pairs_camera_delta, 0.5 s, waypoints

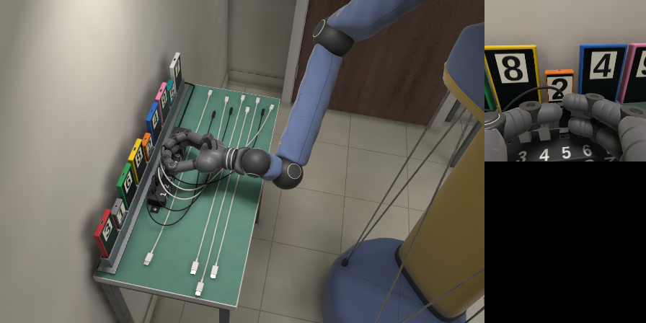R -212 -33 1281, -95 -14 30, 30 -70 64, 4, tips 0 -16 159, 15 6 160, -15 15 160. Base. Camera 1889, 4 -61 -79

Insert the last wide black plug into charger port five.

position x=+1 y=+7 z=+7 rotation rx=+2.2 ry=-1.8 rz=+1.5 grip=-4 thumb thumb_x=+0 thumb_y=+6 thumb_z=-4 index index_x=+0 index_y=-5 index_z=-3 middle middle_x=+0 middle_y=-5 middle_z=-3 | base forward=+0 left=+0 turn_left=+0.0
